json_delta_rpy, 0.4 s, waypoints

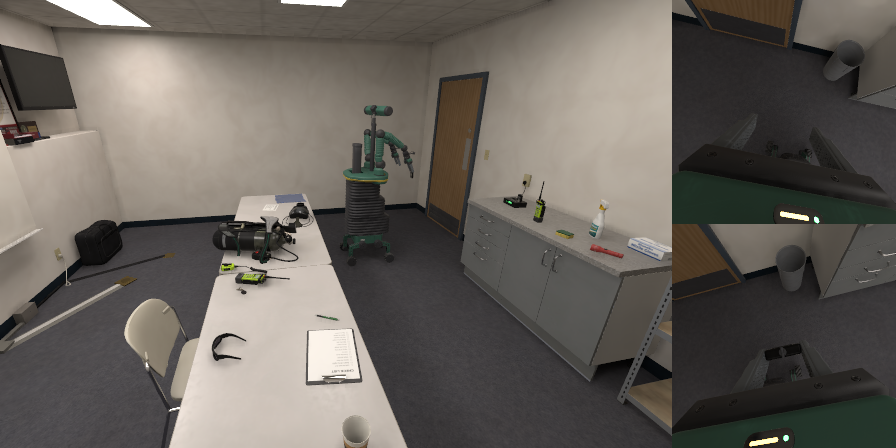R 420 -195 353, 41 1 -91, 1 -100 0, 53. L 419 185 354, 40 0 -91, 0 -100 0, 90. Base. Camera -1031 -3362 1045, 18 91 -36, 98 -19 0

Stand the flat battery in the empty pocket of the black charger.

{"right": {"position": {"x": -0.1, "y": 1.4, "z": 0.8}, "rotation": {"roll": -0.1, "pitch": -0.1, "yaw": 0.0}, "grip": 0.40}, "left": {"position": {"x": -0.1, "y": 1.5, "z": -0.3}, "rotation": {"roll": -0.1, "pitch": 0.0, "yaw": 0.0}}, "base": {"forward": 25.1, "left": -36.6, "turn_left": 0.1}}
